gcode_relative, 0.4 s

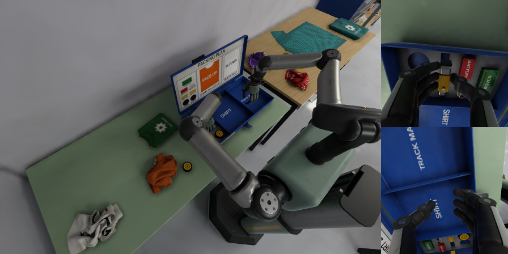R 509 -339 150, -1 0 -100, -99 13 1, 34, tips 0 -27 145, 23 25 147, 0 25 147, -23 25 147. L 537 24 84, 0 1 -100, 100 3 0, 17, tips 0 18 145, 23 -17 147, 0 -17 147, -23 -17 147. Base. Camera 170 489 1053, 39 -35 -85, -64 -77 3

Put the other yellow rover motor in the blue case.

T1 G91 G1 X0.0 Y0.0 Z0.0 A0.0 B0.0 C0.0 S33.6
T2 G91 G1 X0.8 Y0.4 Z-10.2 A0.0 B0.0 C0.0 S2.5
